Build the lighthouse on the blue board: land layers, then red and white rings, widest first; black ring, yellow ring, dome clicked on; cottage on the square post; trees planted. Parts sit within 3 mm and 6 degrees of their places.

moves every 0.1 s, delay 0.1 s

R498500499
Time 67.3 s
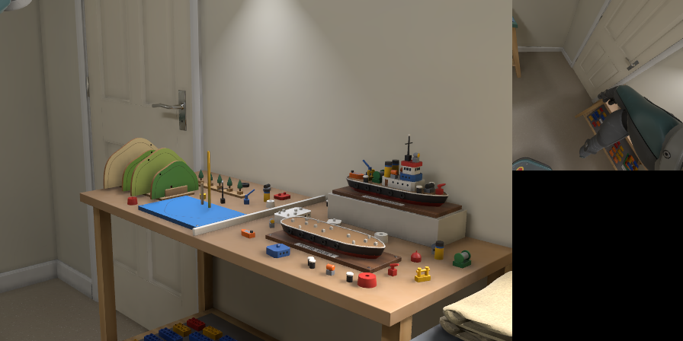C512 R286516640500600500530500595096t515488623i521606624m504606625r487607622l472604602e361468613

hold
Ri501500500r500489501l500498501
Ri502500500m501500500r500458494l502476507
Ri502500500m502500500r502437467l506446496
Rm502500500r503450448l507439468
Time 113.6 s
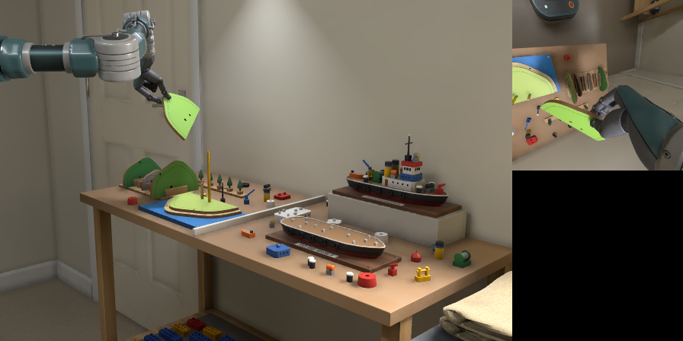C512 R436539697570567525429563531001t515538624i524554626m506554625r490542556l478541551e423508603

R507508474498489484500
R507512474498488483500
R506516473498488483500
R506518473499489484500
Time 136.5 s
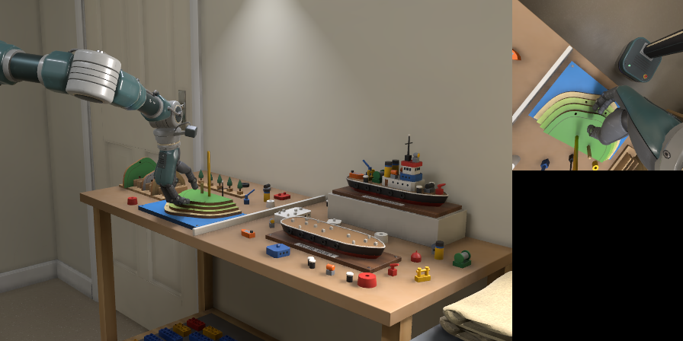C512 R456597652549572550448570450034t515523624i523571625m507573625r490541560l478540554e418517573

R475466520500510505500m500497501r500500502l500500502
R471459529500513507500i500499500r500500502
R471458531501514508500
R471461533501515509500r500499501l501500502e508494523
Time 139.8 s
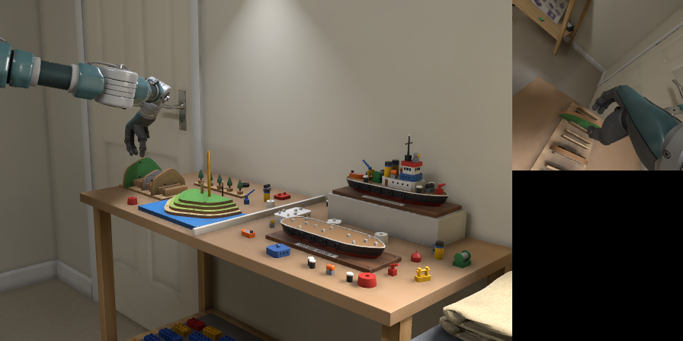C512 R406586734502600502431500573029t515525624i523569626m507568626r490540566l479540559e414528637

R498520501t500504500i500495500m500494500
R498518500t500504500i500495500m500494500
R499512500t500504500i500495500m500494500
R499506499t500504500i500494500m500494500
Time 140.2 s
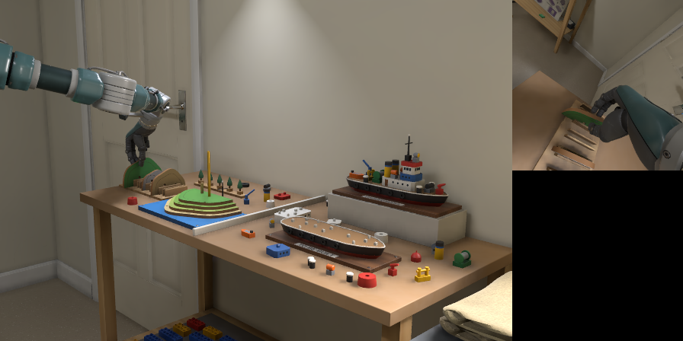C512 R406594734503600502432500573017t515530624i523562626m507561626r490540566l479540559e412532638

Rt500504500i500494500m500494500
Rt500504500i500494500m500494500
Rt500505500i500494500m500494500
Rt500501500m500498499
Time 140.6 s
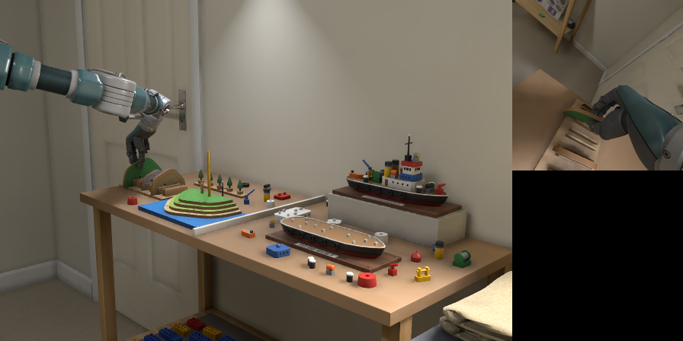C512 R406595734503600502432500573006t515534625i524555626m507555626r490540566l479540559e412533638

Rt502521492i498491496m499489494r500500499l500500499
Rt505540478i496482490m498481487r500500497l500500497
Rt508550465i494476485m497475482
Rt508548467i496475485r500500497l501500497
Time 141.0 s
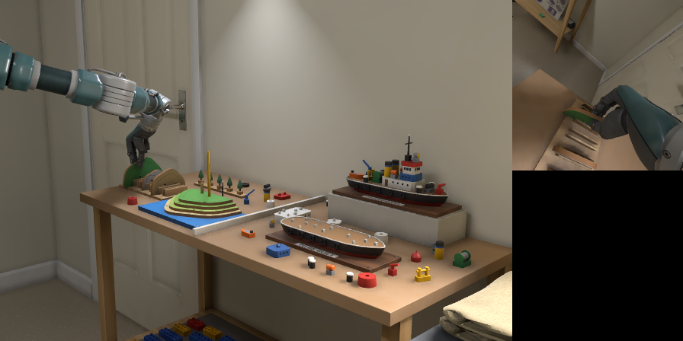C512 R406595734503600502431500573002t515537624i520553625m506553626r490540564l479540557e412533638

Rt509548467i497474485m498473482r500500497l501501498
R499497500l501501498
R499489500r500500497l500500498
R499478499
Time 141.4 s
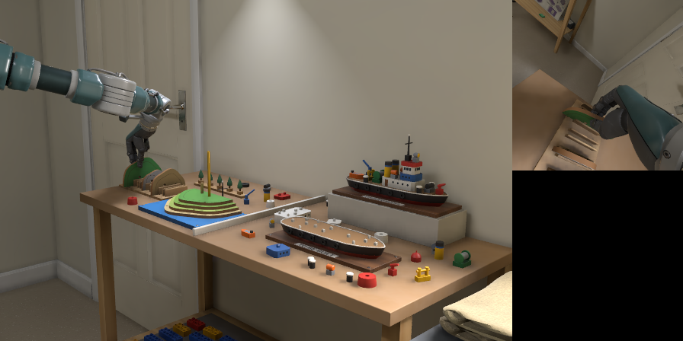C512 R406594734503600502431500573001t515537624i523553625m506553626r490540561l479540555e412533638

R501463494500499498500m497473481r500501497l500500498
R504453487500497495500e512473487
R510453476500493490500
R514460466499490486500i494475486r500501498l500501499
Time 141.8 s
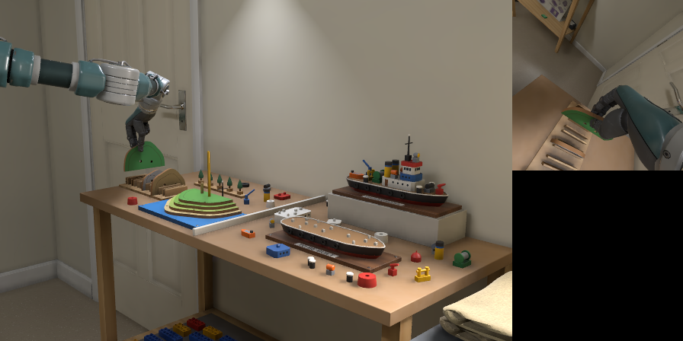C512 R408579731508600503429503571001t516537624i523553625m507553626r490541558l479540553e416526635

R516465461499488484500
R516466461499488483500
R516467461499488483500r499502499l500501499
R517467461498489484500e506479467
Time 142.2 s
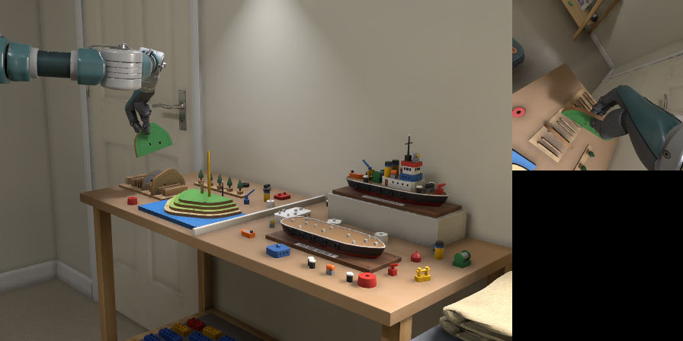C512 R417564715531595506422522558001t516537624i524553625m507553626r490541556l478541552e421515621

R517467461498488484500e505480468
R517468462499488484500e502482466
R516473463499488484500
R516478465499489484500
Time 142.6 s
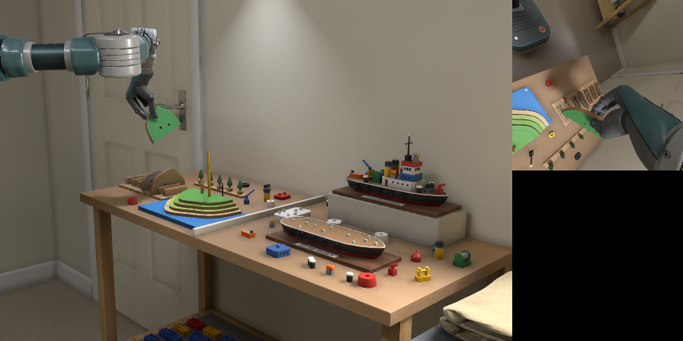C512 R425551699550585512420541545001t516537624i524553625m507553626r490543556l478542551e423507607

R516484468499489483500
R516490471499489483500
R515497474498488483500
R515503476498488484500
